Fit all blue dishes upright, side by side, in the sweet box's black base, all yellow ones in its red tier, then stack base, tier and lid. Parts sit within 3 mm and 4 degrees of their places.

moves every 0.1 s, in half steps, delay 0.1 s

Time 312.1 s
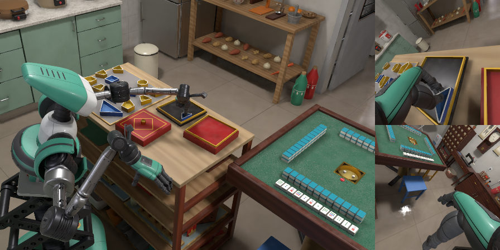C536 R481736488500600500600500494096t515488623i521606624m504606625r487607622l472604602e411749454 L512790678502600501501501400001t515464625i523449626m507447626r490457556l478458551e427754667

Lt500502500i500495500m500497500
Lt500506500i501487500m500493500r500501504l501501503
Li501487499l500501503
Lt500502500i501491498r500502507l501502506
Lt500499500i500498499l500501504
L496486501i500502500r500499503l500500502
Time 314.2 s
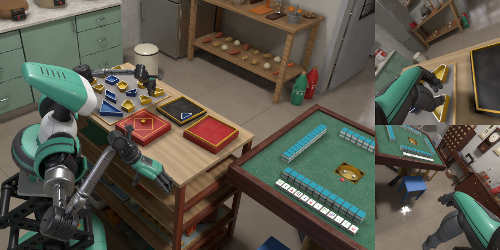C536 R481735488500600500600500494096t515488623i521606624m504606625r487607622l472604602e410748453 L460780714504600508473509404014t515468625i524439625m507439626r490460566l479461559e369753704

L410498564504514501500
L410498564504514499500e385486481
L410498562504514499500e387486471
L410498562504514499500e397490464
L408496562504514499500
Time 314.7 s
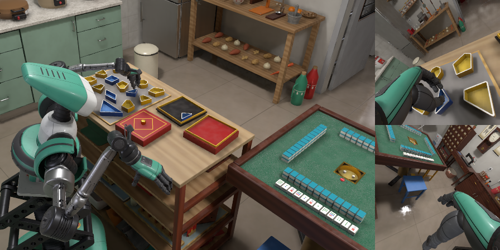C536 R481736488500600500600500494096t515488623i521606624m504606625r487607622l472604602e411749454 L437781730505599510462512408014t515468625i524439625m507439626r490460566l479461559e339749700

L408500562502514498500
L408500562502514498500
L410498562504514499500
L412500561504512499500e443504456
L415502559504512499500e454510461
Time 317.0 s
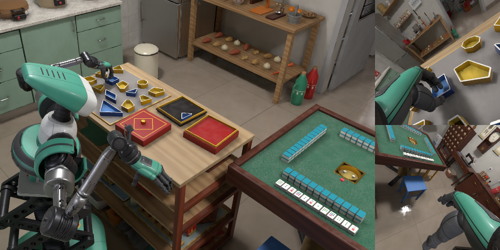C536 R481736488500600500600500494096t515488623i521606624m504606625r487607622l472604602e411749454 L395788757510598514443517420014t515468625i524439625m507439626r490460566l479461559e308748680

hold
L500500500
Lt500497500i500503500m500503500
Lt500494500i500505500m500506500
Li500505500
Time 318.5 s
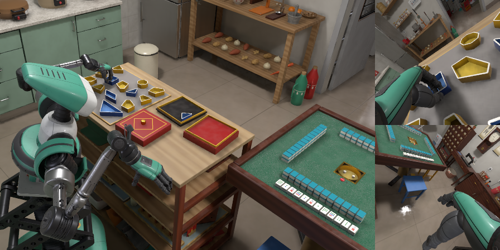C536 R481736488500600500600500494096t515488623i521606624m504606625r487607622l472604602e411749454 L395790757510598514443517419000t515460624i523446625m506447626r490460562l479461556e308748680

L528438481500508500500r500500497l501499498
L555444465500514500500l500500498
L579462451500520500500
L591480442500522498500t501484494r500499497l500500498
L595492439500524498500
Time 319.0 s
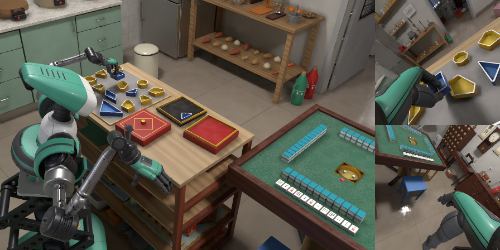C536 R481736488500600500600500494096t515488623i521606624m504606625r487607622l472604602e411749454 L408778749512598513435517426000t515460624i523446625m506447626r490460559l479460553e312748683

L597494439502524500500e539506534
L597496439502524500500r500499499l500499499e550508538
L596496437502526498500
L595498439500526498500
L595496439500524498500r499499499
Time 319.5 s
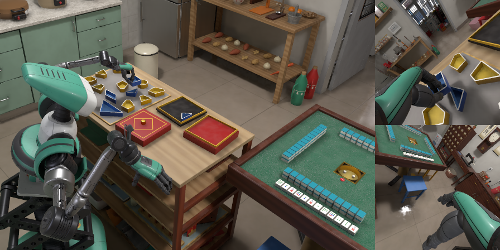C536 R481736488500600500600500494096t515488623i521606624m504606625r487607622l472604602e411749454 L433777733515598511420519443000t515460624i523446625m506447626r490459557l478459551e323749693

L595496439502524498500
L597496439502524498500
L597496439502524498500
L596496437500524498500
L594496437500524498500
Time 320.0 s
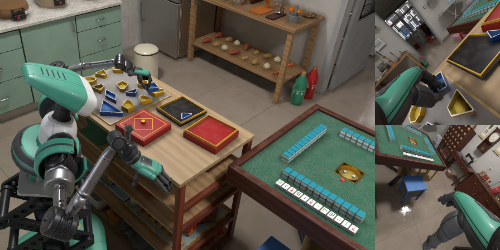C536 R481736488500600500600500494096t515488623i521606624m504606625r487607622l472604602e411749454 L458777717518598507410519461000t515460624i523446625m506447626r490458556l478459551e341750701

L595496439502524498500
L595496439502524498500
L595496439502524498500e591506502
L595496439502524498500e593500495
L595496439502524498500
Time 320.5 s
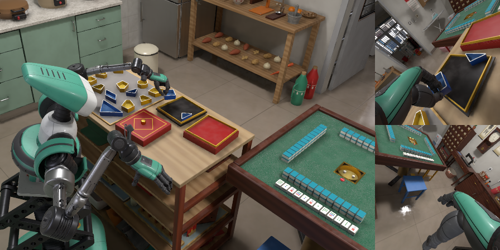C536 R481736488500600500600500494096t515488623i521606624m504606625r487607622l472604602e411749454 L483776701520598503404520482000t515460624i523446625m506447626r490458556l478459551e365753704

L591498440500524498500
L586502445500522498500
L572512455502518498500
L554520465502512498500
L527516484500506498500
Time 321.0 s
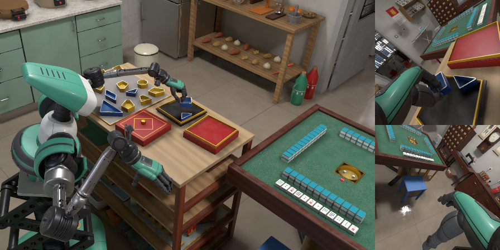C536 R481736488500600500600500494096t515488623i521606624m504606625r487607622l472604602e411749454 L505777687520598500402520501000t515460624i523446625m506447626r490458556l478459551e388754700

L507506496500502498500
hold
L498498500
hold
hold
L498508500500504502500
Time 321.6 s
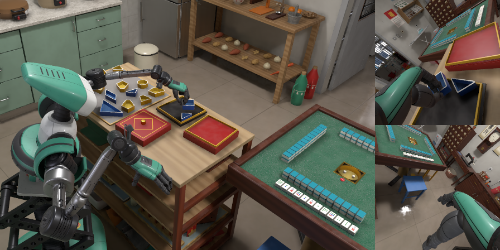C536 R481736488500600500600500494096t515488623i521606624m504606625r487607622l472604602e411749454 L507779686521598499402521502000t515460624i523446625m506447626r490458556l478459551e391755699

L497518503498508502500
L497524503498506502500
L498522500
L499518496
L499514496
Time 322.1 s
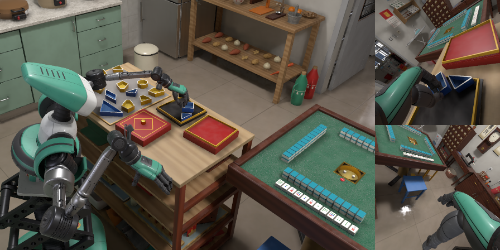C536 R481736488500600500600500494096t515488623i521606624m504606625r487607622l472604602e411749454 L506783686520598498402520506000t515460624i523446625m506447626r490458556l478459551e391756699

L499516496
L500520498e498496502
L500520500e498496502
L500518502e498504500
L500510500
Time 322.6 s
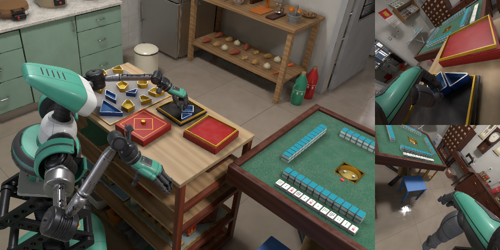C536 R481736488500600500600500494096t515488623i521606624m504606625r487607622l472604602e411749454 L506788686519598498402520506000t515460624i523446625m506447626r490458556l478459551e390757699

hold
hold
hold
L500500500t500488496i499506498m500507497r500499500
Lt500496499i500502499m500502499
Lt500501500i500499500m500499500r500501500
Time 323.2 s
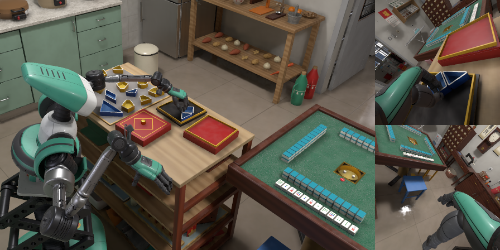C536 R481736488500600500600500494096t515488623i521606624m504606625r487607622l472604602e411749454 L506790686520598498402520506000t515460624i523446625m506447626r490458556l478459551e390757699

Lt500501500i500498500r500501500
Lt500502500i500498500m500498500
Lt500502500i500498500m500498500
Lt500505500i500495500m500494500r500500501l500501501
Lt500505499i500495500m500494499r500502503l501502503
Lr500501506l501502505
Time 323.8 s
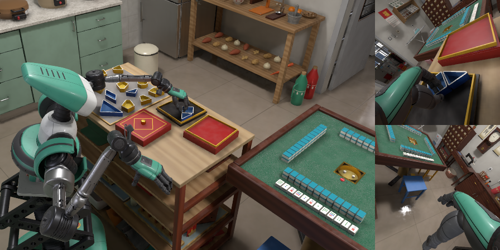C536 R481736488500600500600500494096t515488623i521606624m504606625r487607622l472604602e411749454 L506790686520598498402520506008t515465625i524441625m506441626r490459557l478459552e390757699

Lr500501504
L498494500r500500503
L494470499500502502500r500500502l500500502
L483442498500508502500r500500502
L449438493500524502500r500500502l500500502
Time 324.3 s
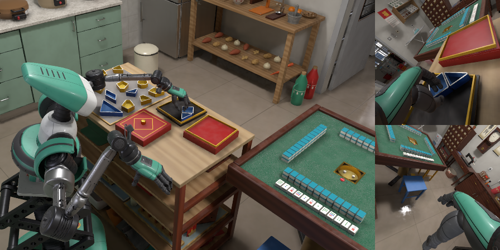C536 R481736488500600500600500494096t515488623i521606624m504606625r487607622l472604602e411749454 L506786686519598498402519507014t515467624i524439625m506438625r490460563l479461557e390757699

L409456490501538504500r500500502
L382478488502550508500r500500502l500500502
L372492486502556508500r500500502
L369498485502558508500
L369500485504558509500
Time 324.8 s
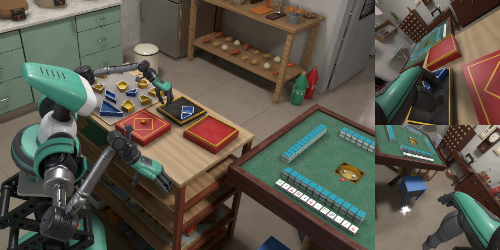C536 R481736488500600500600500494096t515488623i521606624m504606625r487607622l472604602e411749454 L480778683514599494411515543014t515467624i524439625m506438625r490460566l478461559e375755703

L367500483504558509500
L367502483504558507500
L367502483504558507500
L367500483506560507500
L367500483506560507500
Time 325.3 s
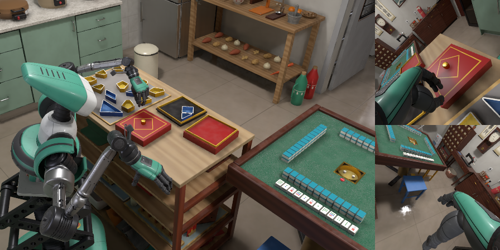C536 R481736488500600500600500494096t515488623i521606624m504606625r487607622l472604602e411749454 L446778678505600494443508582014t515467624i524439625m506438625r490460566l478461560e353751704

L369502483507558505500e429488484
L373506484507556505500
L381510484505552505500
L403524487503542505500
L430536491503530503500
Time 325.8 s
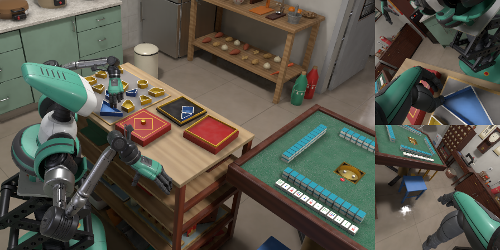C536 R481736488500600500600500494096t515488623i521606624m504606625r487607622l472604602e411749454 L414779674501600499487501599014t515467624i524439625m506438625r490460566l478461560e334748698

L462528496502516502500
L487512499500506502500
hold
L500500500
hold
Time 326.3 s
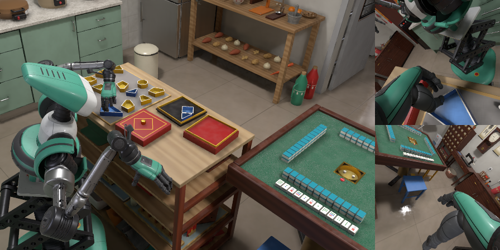C536 R481736488500600500600500494096t515488623i521606624m504606625r487607622l472604602e411749454 L407784674500600500498500600014t515467624i524439625m506438625r490460566l478461560e328746695

hold
hold
L498500500
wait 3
L501510504
L501522506
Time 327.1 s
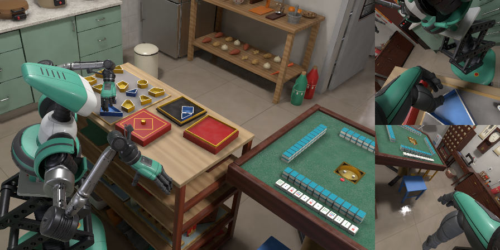C536 R481736488500600500600500494096t515488623i521606624m504606625r487607622l472604602e411749454 L407784674500600500498500600014t515467624i524439625m506438625r490460566l478461560e328746695

L499532506
L498534502t500499501i500503500m500503500
L500524500t500497501i500505500m500505500
Lt500496500i500506500
Lt500494500i500506500m500505500
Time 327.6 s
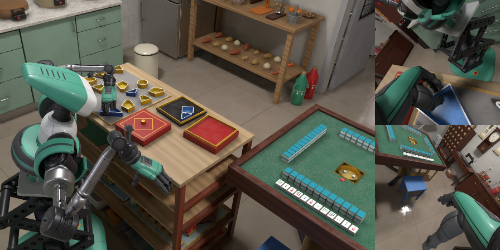C536 R481736488500600500600500494096t515488623i521606624m504606625r487607622l472604602e411749454 L407791674500600500498500600009t515466625i524442626m506442625r490460566l478461560e328746695

Lt500494500i500506500m500505500
Li500505500m500505500
L500494500t500499499i499502499m500501499
L500466500500498500500t501493497i498504498m500502498r500500499l501500499
L504436501500494500500t502486495i498506497m499504497r500500497l501500497
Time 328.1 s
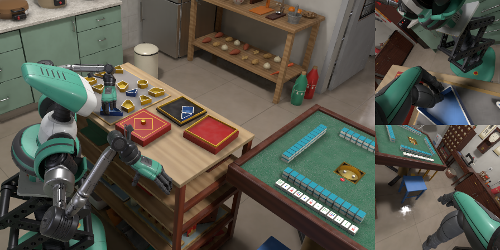C536 R481736488500600500600500494096t515488623i521606624m504606625r487607622l472604602e411749454 L407790674500600500497500600001t514463625i524447626m507446625r490460566l478461560e328746695

L519418504500480500500t502483494i498507497m499506497
L536420506502462500500r500500497
L549440509502450502500r500500497l501499497e521508512
L557462514502442502500i499507497e519508510
L558480513502440502500r500500497
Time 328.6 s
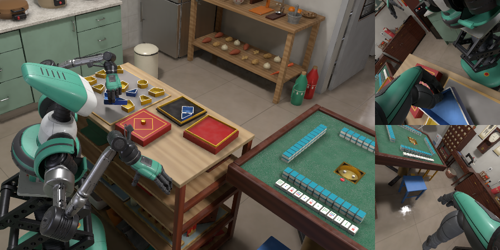C536 R481736488500600500600500494096t515488623i521606624m504606625r487607622l472604602e411749454 L415773676499600502469498595000t514461624i523448625m506446624r490460562l479460555e331747697

L558488513504438499500r500499497l500500498
L558496513504438501500
L558498513502440502500r500499497l500500498
L560500513502440502500
L560500513502438502500
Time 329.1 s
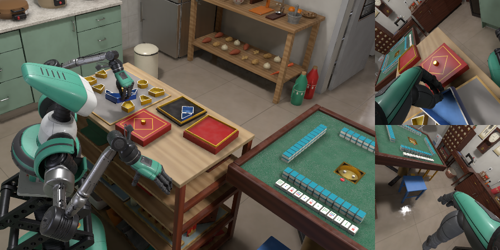C536 R481736488500600500600500494096t515488623i521606624m504606625r487607622l472604602e411749454 L430771680496600503424495565000t514461624i524448625m506446624r490459558l479460552e336747699

L558500513502438502500r500499499l500499499
L558500513502440502500
L558500513503440503500
L560500513503438503500r499499499l500499499
L561500515503438503500
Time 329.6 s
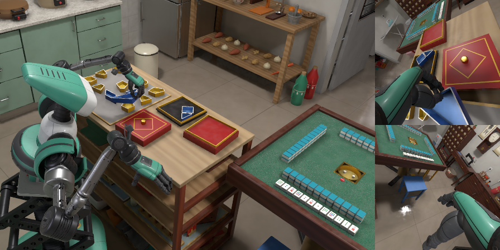C536 R481736488500600500600500494096t515488623i521606624m504606625r487607622l472604602e411749454 L446771683492600500402492516000t514461624i524448625m506446624r490458557l478459551e347749703

L559502515501440504500
L558500513501440504500e577512505
L558500513501438504500
L559500515503438503500
L559502515501438504500
